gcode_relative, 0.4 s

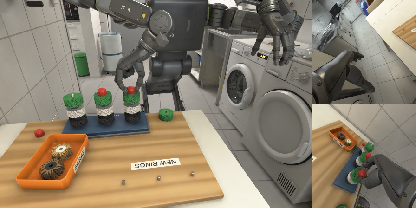R 447 -272 165, 1 -1 -100, -6 -100 1, 21, tips 14 28 124, 23 64 125, 6 64 125, -10 43 56, -22 42 51. L 481 184 259, 0 0 -100, -100 0 0, 96, tips 15 12 123, 21 -106 124, 4 -106 125, -13 -107 122, -28 -104 102. Base. Camera 1007 -305 421, -85 18 -49, 20 98 1

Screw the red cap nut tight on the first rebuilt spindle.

T1 G91 G1 X0.1 Y-0.1 Z-0.8 A-0.1 B0.4 C39.1 S26.2
T1 M100 (thumb) -2.5 -10.1 2.3
T1 M100 (index) 0.2 6.7 1.6
T1 M100 (middle) -0.1 5.3 1.2
